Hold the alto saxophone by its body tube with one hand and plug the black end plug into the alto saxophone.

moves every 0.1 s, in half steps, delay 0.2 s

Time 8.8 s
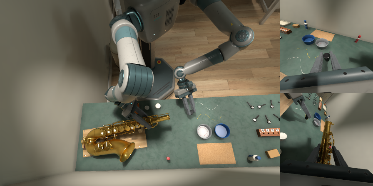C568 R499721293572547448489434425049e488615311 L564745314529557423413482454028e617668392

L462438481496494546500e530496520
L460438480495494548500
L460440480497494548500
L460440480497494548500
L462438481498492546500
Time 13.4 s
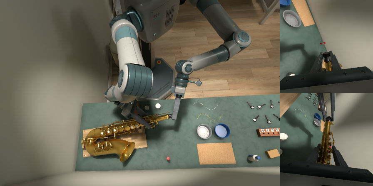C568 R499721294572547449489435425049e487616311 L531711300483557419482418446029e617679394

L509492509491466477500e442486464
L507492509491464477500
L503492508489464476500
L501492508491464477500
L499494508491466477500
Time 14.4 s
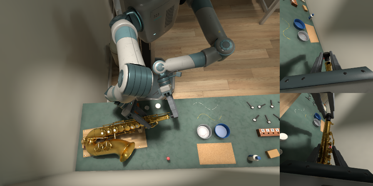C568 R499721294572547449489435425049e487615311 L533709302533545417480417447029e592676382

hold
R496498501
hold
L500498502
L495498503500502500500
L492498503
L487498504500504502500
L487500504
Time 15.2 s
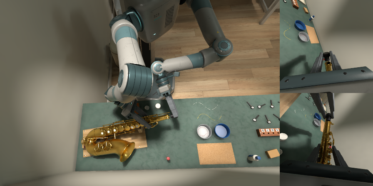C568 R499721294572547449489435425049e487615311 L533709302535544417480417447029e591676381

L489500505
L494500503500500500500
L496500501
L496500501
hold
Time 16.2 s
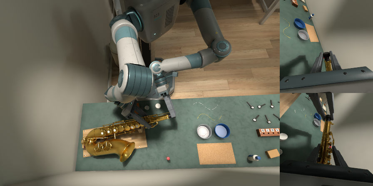C568 R499721294572547449489435425049e487615311 L530709302534545417480417447029e589677381

L488502500
L486502500
L484502502
L486502502e488496496
L486502502
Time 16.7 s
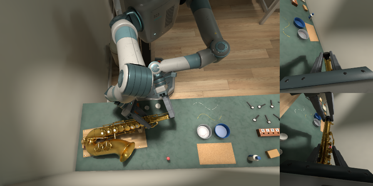C568 R499721294572547449489435425049e487615311 L529710302533545417480417447029e587677380

L486502502
L484502502
R500498502500500500500 L500498502500500500500
hold
hold
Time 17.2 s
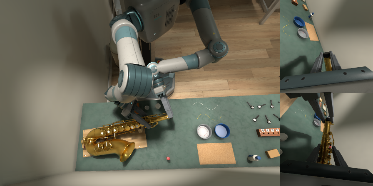C568 R499721294572547449489435425049e487616311 L527710301534544417480417448029e585677380

hold
hold
R498498502 L499498504
L499498504500502500510
L499498504502502500508
hold
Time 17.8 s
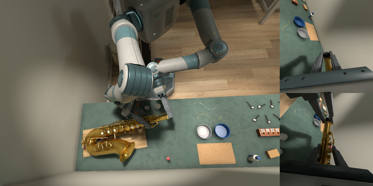C568 R499721294572547449489435425049e487615311 L527710301534545417480417447029e585677380

L502496502
L508494503
L512492504
hold
L505496505
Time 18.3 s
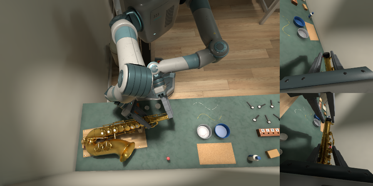C568 R499721294572547449489435425049e487615311 L527710302533545417480418447037e586677380

hold
L502498502498500500463
hold
hold
hold
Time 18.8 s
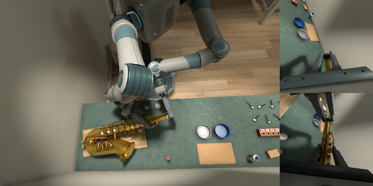C568 R499721294572547449489435425049e487615311 L528710302533545417480418447029e588677380

hold
L495498503
L492500503
L488502500
L486502500
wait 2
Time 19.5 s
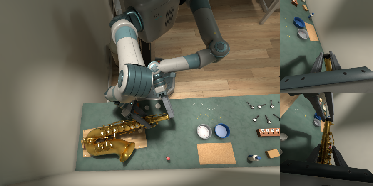C568 R499721294572547449489435425049e487616311 L528710302534545417480417447029e587677380

R499498504 L492500503502502500517
L494500503
R499498504500500500531 L500498502500502500511
hold
R499496504
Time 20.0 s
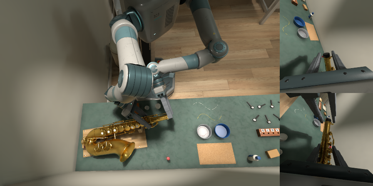C568 R499721294572547449488435425049e487615311 L527710301534545417480418447046e585677380

L501496504
R497496504498500500505 L503496505500500500504
R484488514 L511488512
R466476526500500500508 L519478523500500500505
R444454539 L527458542
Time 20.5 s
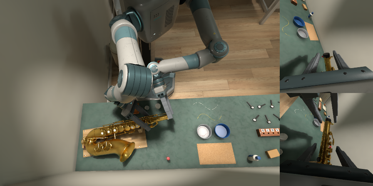C568 R499721294572547449488435425085e487615311 L527710302533545417480417447058e586677380

R427438545 L531440557e539472507
R418424541 L530430565e534462505
R421418532498500500503e446440523 L524430564500498500503
R435430519e446434529 L517444551
R454446514e441436532 L513458536
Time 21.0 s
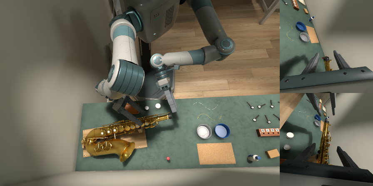C568 R487712300572547448488435425093e479610312 L532702310533545417480417447063e593673381

R473468508e457458522 L507476521
Re478480511
hold
hold
R502498502
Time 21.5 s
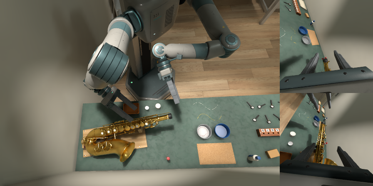C568 R478702303572546448488435425096e469599317 L534694317533545417480418447066e596668382

hold
hold
hold
hold
hold
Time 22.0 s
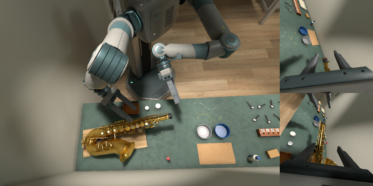C568 R478702303572546448488435425096e469599317 L535694317533545417480418447066e596668382

hold
hold
hold
hold
hold
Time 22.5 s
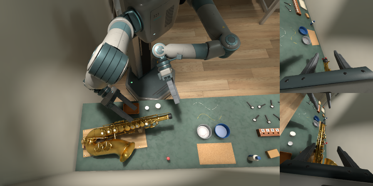C568 R478702303572546448488435425096e469599317 L535694317533545417480418447066e596668382

done
